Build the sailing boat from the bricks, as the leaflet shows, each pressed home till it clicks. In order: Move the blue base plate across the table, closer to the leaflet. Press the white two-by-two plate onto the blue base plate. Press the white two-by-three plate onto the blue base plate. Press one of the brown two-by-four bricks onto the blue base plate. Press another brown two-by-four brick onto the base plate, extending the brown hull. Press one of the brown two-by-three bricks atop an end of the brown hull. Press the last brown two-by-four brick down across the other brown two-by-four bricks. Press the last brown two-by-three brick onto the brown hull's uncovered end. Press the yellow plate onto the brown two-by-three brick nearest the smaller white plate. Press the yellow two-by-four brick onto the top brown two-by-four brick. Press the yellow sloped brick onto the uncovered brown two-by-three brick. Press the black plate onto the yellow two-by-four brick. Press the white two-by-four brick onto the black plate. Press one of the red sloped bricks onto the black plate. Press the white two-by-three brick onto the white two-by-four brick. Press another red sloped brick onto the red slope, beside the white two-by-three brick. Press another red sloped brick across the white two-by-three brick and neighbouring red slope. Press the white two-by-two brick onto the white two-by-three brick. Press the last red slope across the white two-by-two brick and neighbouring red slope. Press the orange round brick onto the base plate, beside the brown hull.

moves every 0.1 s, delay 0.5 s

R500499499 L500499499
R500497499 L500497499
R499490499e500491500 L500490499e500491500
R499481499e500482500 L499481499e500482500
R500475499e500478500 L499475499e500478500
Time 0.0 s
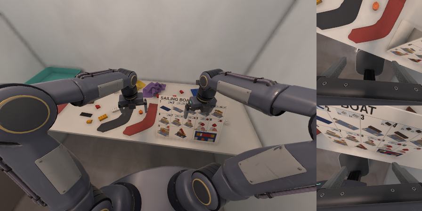C550 R551625335500600500599500516110e574537266 L468629344500600500599500516110e439540278 E490550

R500475498e500479499 L500475498e500479499
R499477499e500479500 L500477499e500479500
R499481499e499479502 L500481499e500480502
R500489499e499482503 L499489499e501484503
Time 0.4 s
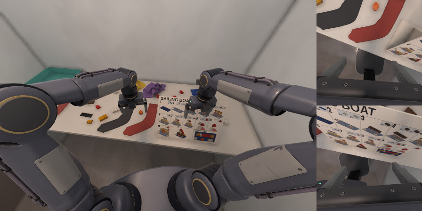C550 R550624335500600500599500516110e574537266 L468629344500600500599500516110e439540278 E490550

hold
hold
hold
hold
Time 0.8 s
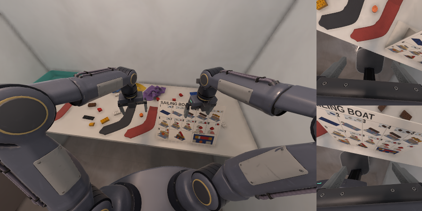C550 R551623335500600500599500516110e574537266 L469628344500600500599500516110e438540278 E490550

hold
B502499496
B507497485
B514495470
